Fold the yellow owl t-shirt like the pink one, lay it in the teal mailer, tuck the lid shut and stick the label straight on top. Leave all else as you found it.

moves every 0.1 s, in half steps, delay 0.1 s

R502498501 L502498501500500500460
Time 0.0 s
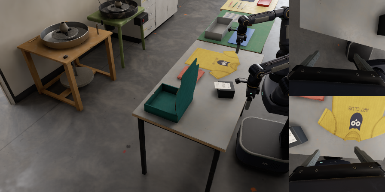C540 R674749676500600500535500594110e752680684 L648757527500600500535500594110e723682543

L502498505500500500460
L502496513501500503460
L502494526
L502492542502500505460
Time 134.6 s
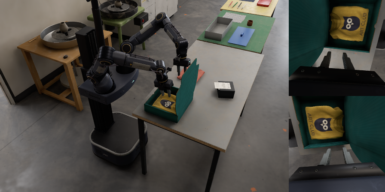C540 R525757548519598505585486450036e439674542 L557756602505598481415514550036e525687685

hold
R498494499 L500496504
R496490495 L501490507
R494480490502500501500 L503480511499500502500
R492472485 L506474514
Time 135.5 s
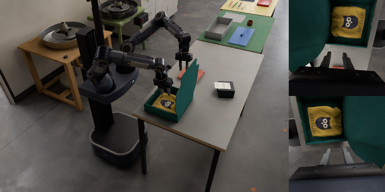C540 R524747543519598508585488449036e436673541 L560747607502598481414512550036e524686689

R496454473504498502500 L523452512498500504500
R500452475506500501500 L524452511500500504500
R502454476 L523454503499502506500
R504454475504500502500 L523454499499500506500
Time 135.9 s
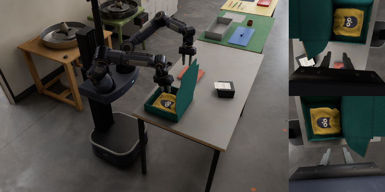C540 R524738537518598512586491449036e435673540 L565737609499598480414510550036e523685688

R511452476504500505500 L526452494502500505500
R519450474504500505500 L532452492502500505500
R529458472505500503500 L536458488502500505500
R532468474505500503500 L539468487502500505500
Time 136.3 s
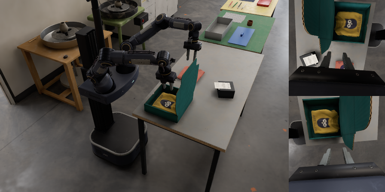C540 R526729532515598514586494449036e440675540 L571729608495598480414506551036e525687680

R535484478503500504500 L537482481503500504500
R536496483502500505500 L534496479503500504500
R534504487 L527502478
R529508488501500503500 L522506480502500501500
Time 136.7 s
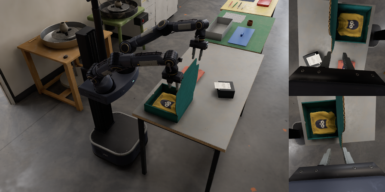C540 R535725527512598517586499449036e453683541 L580725604490598481414501551036e528692664

R517506493 L514506487502500501500
R510504498502500501500 L506504492
L499502497
hold
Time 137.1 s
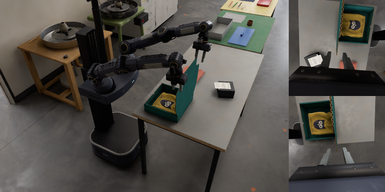C540 R539726525511598518586500449036e463691544 L583726601489598482414500551036e527698650

L496500503
hold
hold
hold
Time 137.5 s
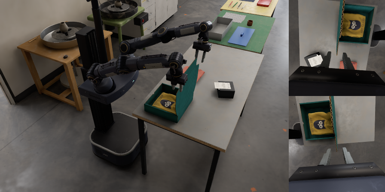C540 R539726526511598518586500449036e463691544 L583726601490598482414500551036e527698649

hold
R497502501500500500497 L495502502500500500497
R499506502500500500497 L495506502
R498512504 L496512500
R499518506 L494518499500500500497
R498524508498500499497 L492526498
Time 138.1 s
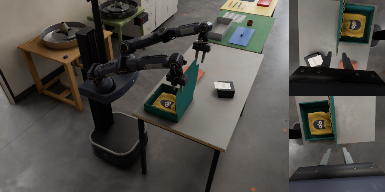C540 R539727526511598518586500449035e463691544 L583727601490598482414500551033e527698651

R500528509 L492528498500500500497
R501528507500500500497 L492530498
R501528507 L493528496500500500497
R499526506500500500497 L495526497
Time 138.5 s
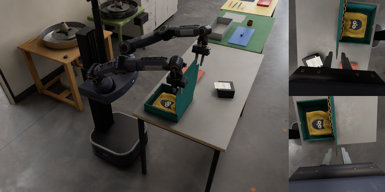C540 R540733527511598518586500449027e460690542 L582733600489598483414500551027e529698657

R497520505 L495522497498500499497
R498514504500500500497 L494514499
R498508504 L496508500500500500497
R499504502500500500497 L497502501
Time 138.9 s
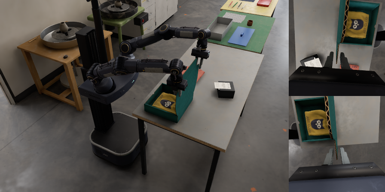C540 R540738528510598518586500449021e459690541 L582738599490598482414500551021e531698661

hold
hold
R496498503501500498497 L497498501500500500497
L497498501500500500497
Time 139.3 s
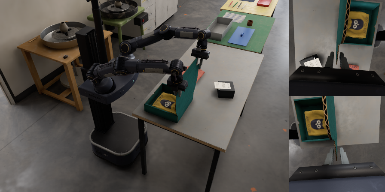C540 R540739528510598518586500449018e459690541 L582739599489598482414500551018e531699660

R497498501500500500497 L497498501500500500497
hold
R499500502500500500497 L496500503500500500497
hold
